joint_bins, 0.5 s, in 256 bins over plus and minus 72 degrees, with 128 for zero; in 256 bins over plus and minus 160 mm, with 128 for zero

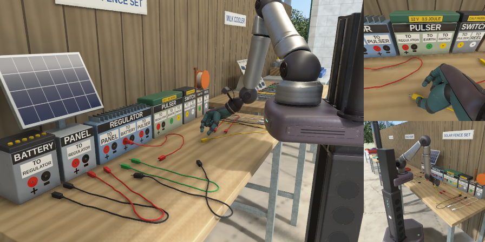R joints 72 52 12 126 -57 -40 45, 374 -233 46, 39 42 -82, 73 -68 0, 15, tips 15 26 124, 15 68 125, 7 44 69, -10 41 62, -21 39 56. Torso joints 743. Base. Camera 254 940 425, 18 -94 -27, -98 -19 0

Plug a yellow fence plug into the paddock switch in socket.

130 120 125 124 152 133 137 37 128 128 128 128 128 128 127 128 131 128 128 130 128 128 130 128 128 128 128
